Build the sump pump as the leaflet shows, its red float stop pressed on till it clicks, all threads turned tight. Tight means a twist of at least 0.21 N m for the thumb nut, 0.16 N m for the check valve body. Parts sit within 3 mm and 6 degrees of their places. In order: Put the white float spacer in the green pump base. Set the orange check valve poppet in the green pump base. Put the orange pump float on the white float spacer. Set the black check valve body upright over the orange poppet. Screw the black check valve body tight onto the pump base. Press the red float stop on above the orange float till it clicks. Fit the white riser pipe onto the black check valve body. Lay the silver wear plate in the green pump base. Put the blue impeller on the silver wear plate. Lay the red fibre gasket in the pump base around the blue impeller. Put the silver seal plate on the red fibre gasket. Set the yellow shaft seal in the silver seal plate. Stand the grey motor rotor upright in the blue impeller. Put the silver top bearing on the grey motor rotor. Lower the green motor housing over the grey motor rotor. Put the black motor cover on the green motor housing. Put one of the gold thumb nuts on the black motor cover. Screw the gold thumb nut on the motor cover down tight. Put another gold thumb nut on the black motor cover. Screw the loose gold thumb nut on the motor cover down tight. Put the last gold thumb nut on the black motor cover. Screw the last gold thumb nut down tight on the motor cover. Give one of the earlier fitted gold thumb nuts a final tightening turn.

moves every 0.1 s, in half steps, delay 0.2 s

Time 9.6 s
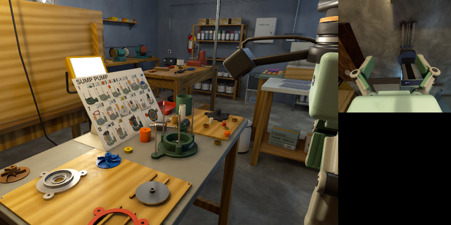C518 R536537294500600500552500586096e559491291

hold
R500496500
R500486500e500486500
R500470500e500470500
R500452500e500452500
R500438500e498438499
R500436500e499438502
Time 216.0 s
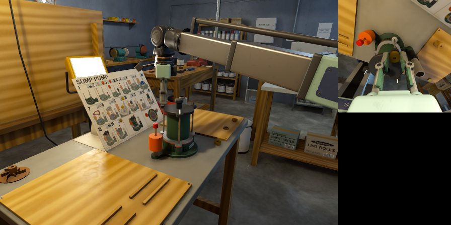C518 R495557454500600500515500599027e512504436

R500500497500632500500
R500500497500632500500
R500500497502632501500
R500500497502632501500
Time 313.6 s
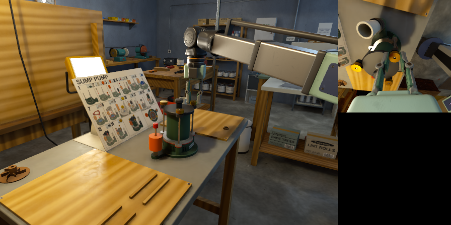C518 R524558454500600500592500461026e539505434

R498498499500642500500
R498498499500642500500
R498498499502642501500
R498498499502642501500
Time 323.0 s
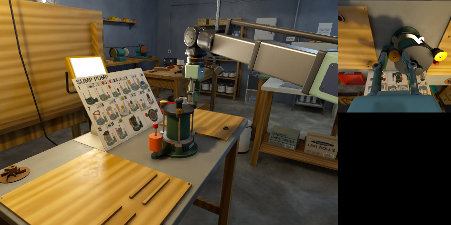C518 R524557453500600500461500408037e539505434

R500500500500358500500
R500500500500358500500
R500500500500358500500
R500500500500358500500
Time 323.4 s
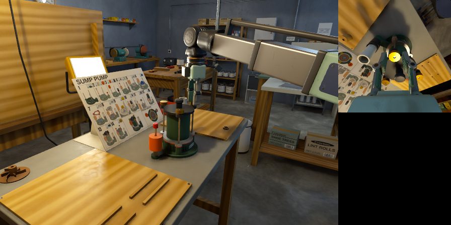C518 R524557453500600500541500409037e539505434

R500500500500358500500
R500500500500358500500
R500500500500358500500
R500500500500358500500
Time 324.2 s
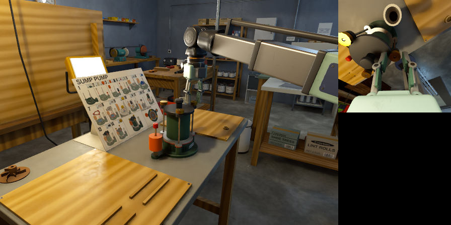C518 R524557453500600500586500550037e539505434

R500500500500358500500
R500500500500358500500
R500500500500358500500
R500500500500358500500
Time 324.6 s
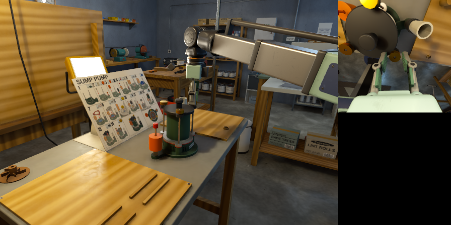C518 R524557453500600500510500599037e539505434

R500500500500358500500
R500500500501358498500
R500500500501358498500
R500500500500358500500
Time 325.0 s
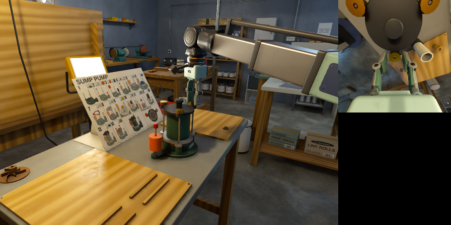C518 R524557453500600500441500581037e539505434

R500500500500384500500
R500500500500428500500
hold
hold
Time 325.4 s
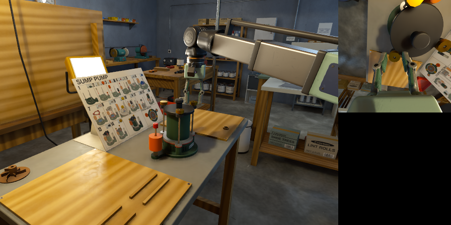C518 R524557453500600500401500513037e539505434

R500500500500498500463
hold
hold
hold
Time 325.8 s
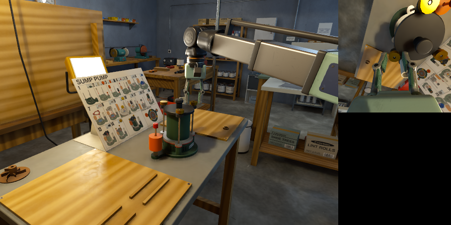C518 R524557453500600500400500499037e539505434

hold
hold
R500500500500526500500
R500500500500570500500
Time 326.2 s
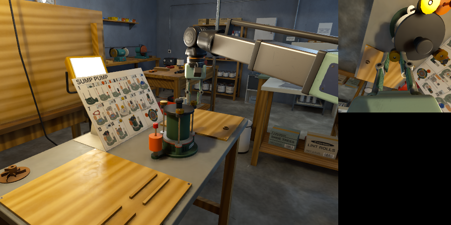C518 R524557453500600500400500499026e539505434

R500500500500610500500
R500500500500632500500
R500500500500638500500
R500500500500642500500
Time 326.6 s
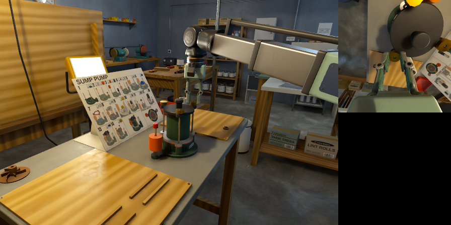C518 R524557453500600500405500531026e539505434

R500500500502642501500
R500500500502642501500
R500500500502642501500
R500500500500642500500
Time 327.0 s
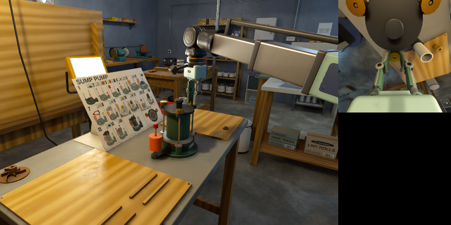C518 R524557453500600500458500591026e539505434

R500500500500642500500
R500500500500642500500
R500500500500642500500
R500500500500642500500
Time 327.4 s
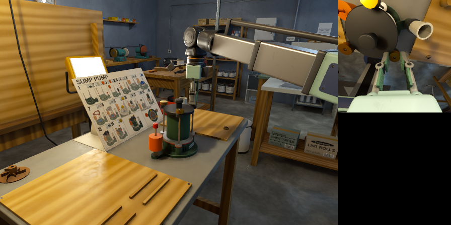C518 R524557454500600500539500592026e539505434

R500500500500642500500
R498500499500642500500
R498498499500642500500
R498498499500642500500
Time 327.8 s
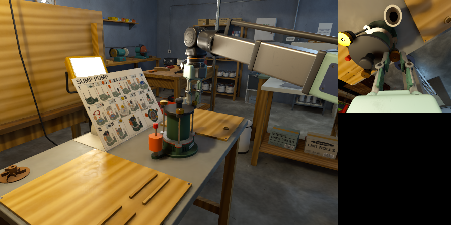C518 R524558454500600500595500532026e539505434

R498498499500642500500
R498498499500642500500
R498498499500642500500
R498498499500642500500
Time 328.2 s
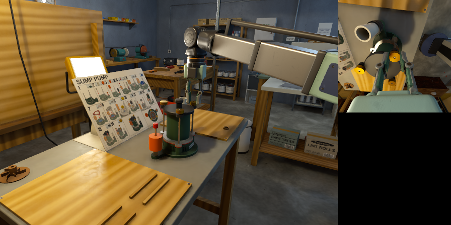C518 R524558454500600500587500451026e539505434

R498498499500642500500
R498498499500642500500
R498498499500642500500
R498498499500642500500
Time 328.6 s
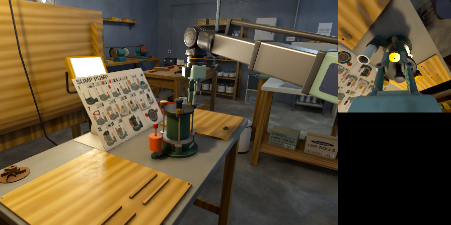C518 R524558454500600500512500401026e539505434

R498498499500618500500
R498498499500572500500
R497498500500532500500
hold
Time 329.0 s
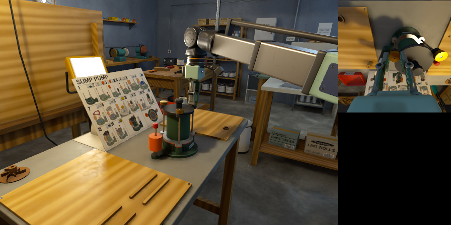C518 R524558453500600500445500416026e539505434

hold
hold
R498498499500500500511
hold
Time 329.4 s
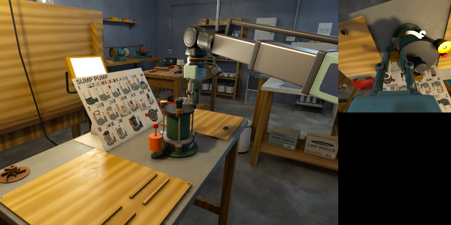C518 R524558453500600500434500425026e539505434

hold
hold
R502500501500492500500
R502500501500452500500
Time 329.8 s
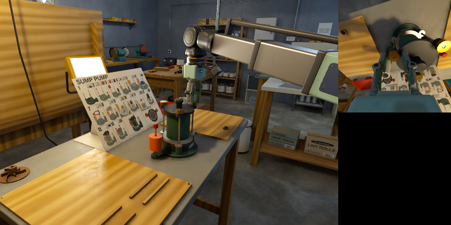C518 R524557453500600500434500425037e539505434

R500500500500408500500
R500500500500376500500
R500500500500364500500
R500500500500360500500
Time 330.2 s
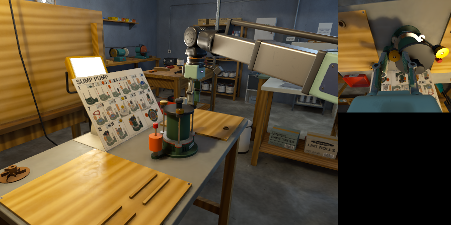C518 R524557453500600500453500412037e539505434

R500500500500358500500
R500500500500358500500
R500500500500358500500
R500500500500358500500
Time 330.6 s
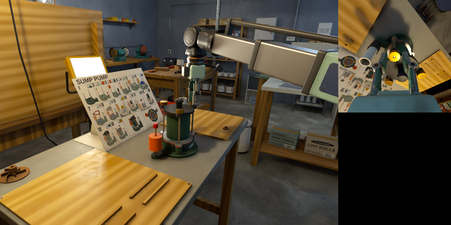C518 R524557453500600500541500409037e539505434

R500500500500358500500
R500500500500358500500
R500500500500358500500
R500500500500358500500
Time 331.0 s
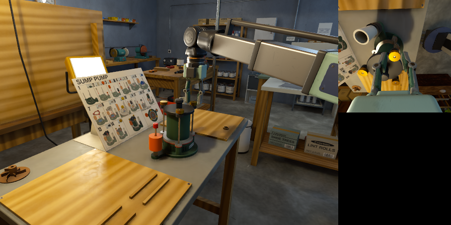C518 R524557453500600500592500460037e539505434

R500500500500358500500
R500500500500358500500
R500500500500358500500
R500500500501358498500
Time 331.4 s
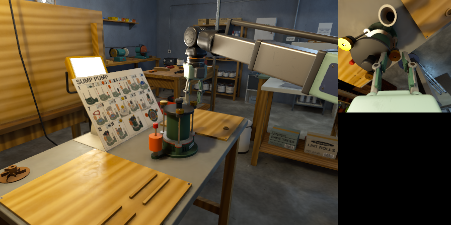C518 R524557453500600500586500550037e539505434

R500500500501358498500
R500500500500358500500
R500500500500358500500
R500500500500358500500
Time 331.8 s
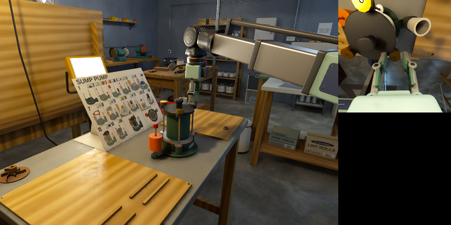C518 R524557453500600500520500598037e539505433

R500500500500358500500
R500500500500358500500
R500500500500360500500
R500500500500360500500
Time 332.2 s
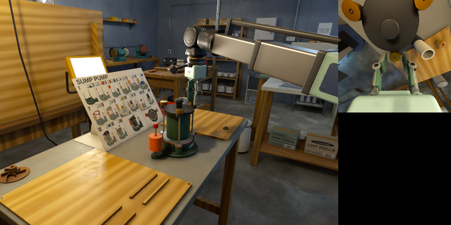C518 R524557453500600500441500581037e539505434

R500500500500366500500
R500500500500404500500
R500500500500448500500
hold
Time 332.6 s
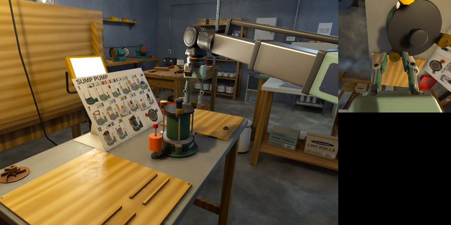C518 R524557453500600500402500522037e539505434

R500500500500496500463
hold
hold
hold
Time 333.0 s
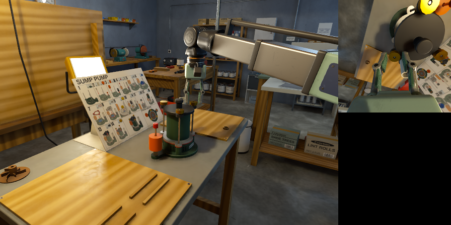C518 R524557453500600500400500499037e539505434

hold
hold
R499500502500508500500
R499500502500546500500
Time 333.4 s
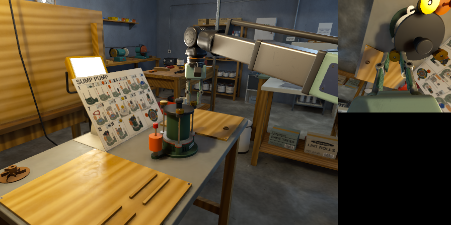C518 R524557453500600500400500500026e539505434

R499500502500590500500
R500500500500620500500
R500500500500634500500
R500500500500638500500
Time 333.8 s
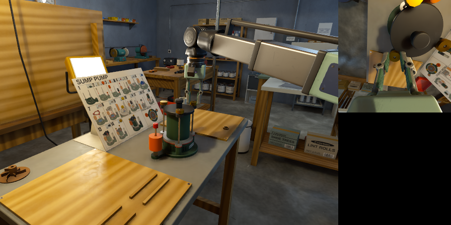C518 R524557453500600500405500531026e539505434

R500500500500640500500
R500500500500640500500
R500500500500640500500
R500500500500638500500
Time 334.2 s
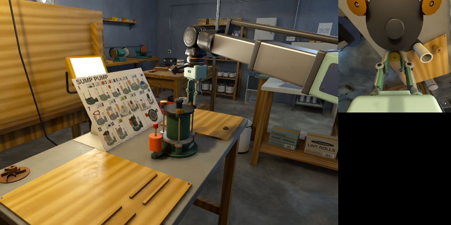C518 R524557453500600500457500590026e539505434

R500500500500638500500
R500500500500640500500
R500500500500640500500
R501500498500640500500
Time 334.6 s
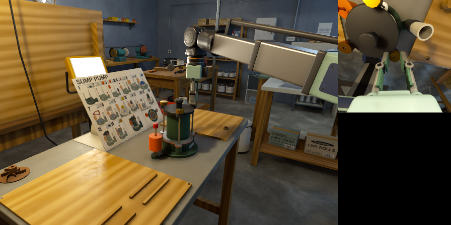C518 R524557454500600500545500589026e539505434

R501500498500640500500
R501500498500640500500
R500500497500640500500
R500500497500640500500
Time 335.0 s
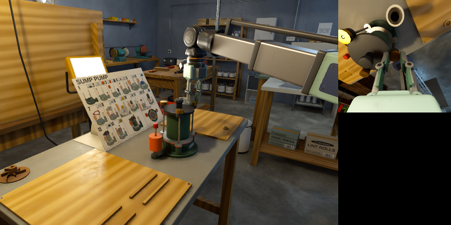C518 R524558454500600500593500537026e539505434

R498498499500638500500
R498498499500624500500
R498498499500606500500
R498498499500594500500
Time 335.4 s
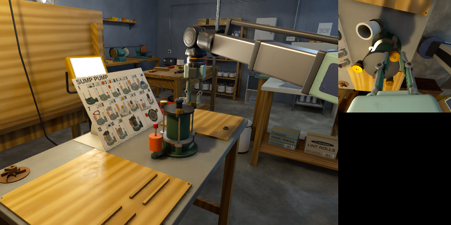C518 R524558454500600500587500451026e539505434

R498498499500584500500
R498498499502560501500
hold
hold
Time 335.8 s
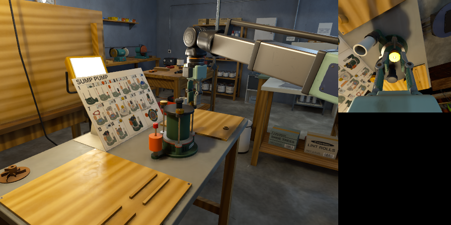C518 R524558454501600500555500416026e539505434

R498498499500506500500
hold
hold
R498498499499502502510
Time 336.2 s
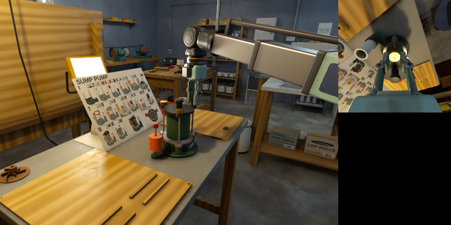C518 R524558454500600500551500414026e539505434

hold
hold
R500498500500502500500
hold
hold
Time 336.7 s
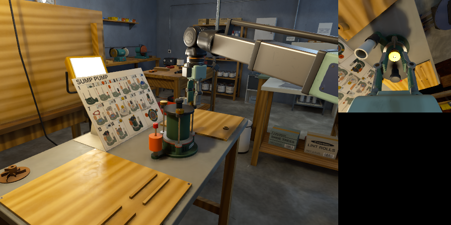C518 R524557453500600500550500413036e539505434

hold
hold
R496466499500498500500
R487434500500496500500
R454422500500486500500
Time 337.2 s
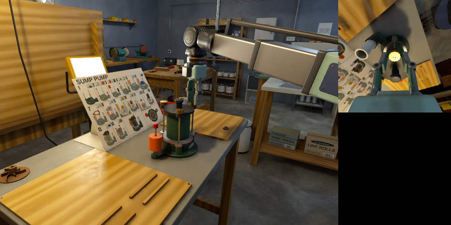C518 R524557453500600500549500413036e539505434

R422436500500478500503
R393466501500470500500
R382494500500466500500
R390528502500468500500
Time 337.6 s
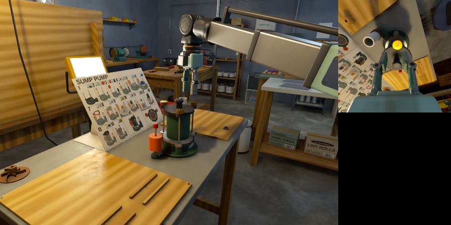C518 R518546453500600500555500416036e533495434

R406556501499472502500
R440572499499482502500
R470570500499484502500
R491548498500454500500
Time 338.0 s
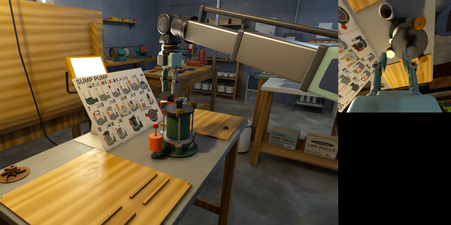C518 R498551454500600500571500429039e514500436

R498524499500414500500
R500506500500384500500
R500502500500380500500
R500500500500412500500
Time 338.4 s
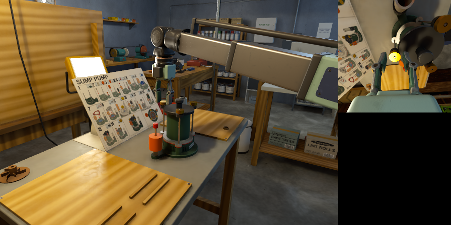C518 R495558454500600500585500448039e512505436

R500500500500452500500
hold
hold
hold
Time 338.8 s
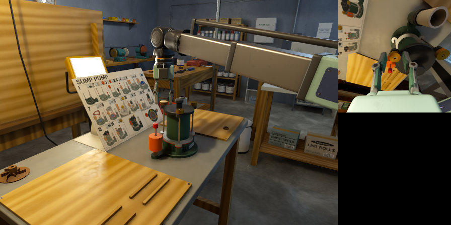C518 R495558454500600500600500502039e512505436

hold
R500500500500500500461
hold
hold
hold
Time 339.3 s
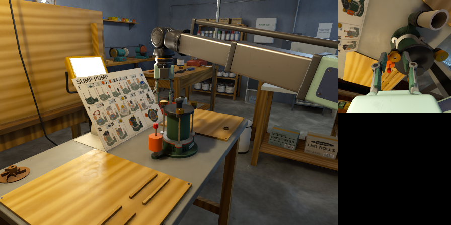C518 R495558454500600500600500503028e512505436

hold
hold
R500500500500516500500
R500500500500542500500
R500500500500566500500
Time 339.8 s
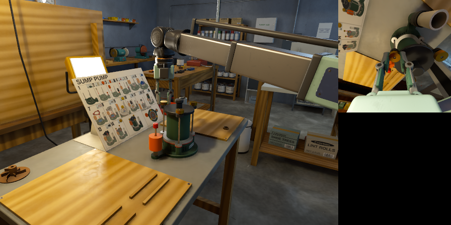C518 R496558454500600500600500501026e512505436

R500500500500580500500
R500500500500584500500
R500500500500586500500
R500500500500572500500
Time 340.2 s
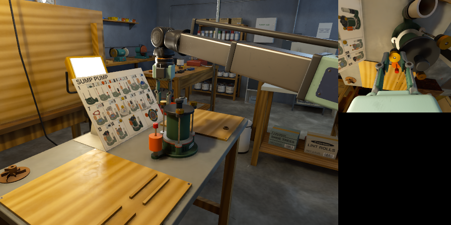C518 R496558454500600500592500460026e513505436

R500500500500546500500
hold
hold
hold
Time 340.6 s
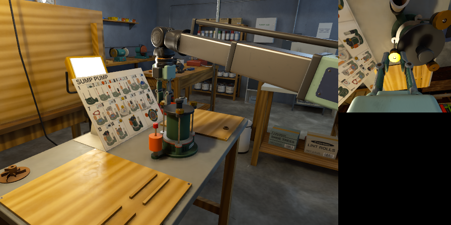C518 R496558454500600500575500434026e513505436

hold
R500500500500524500500
R500500500500544500500
R500500500500560500500
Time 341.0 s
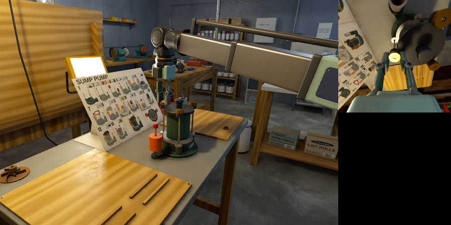C518 R496558454500600500575500433026e513505436

R500500500500562500500
R500500500500546500500
R500500500500528500500
hold
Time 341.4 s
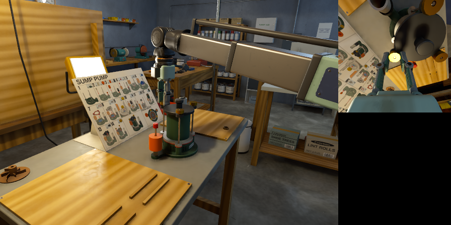C518 R496558454500600499551500414026e513505436

hold
hold
hold
R500500500500502500510
hold
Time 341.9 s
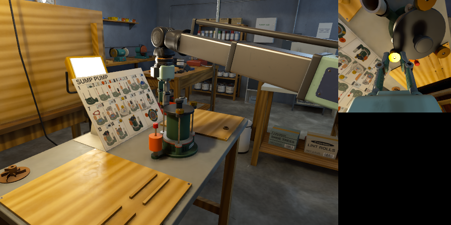C518 R496558454500600499544500410026e513505436

hold
hold
hold
hold
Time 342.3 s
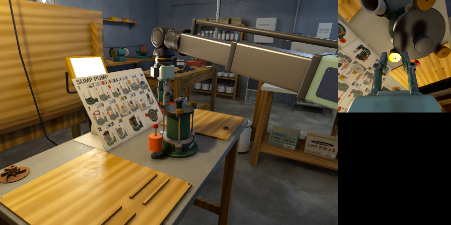C518 R496558454500600499544500410036e513505436

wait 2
R500468500
R504436501
R521410506
R541408512500500500540
R569424522500500500540
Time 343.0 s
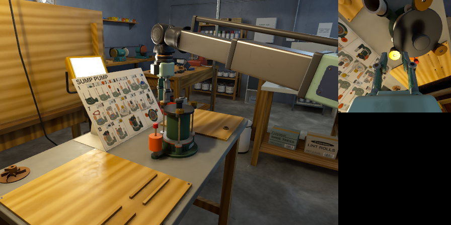C518 R496554454500600499544500410036e513501436

R591446529500500500540
R604466535500500500533
R610478537
R609484536
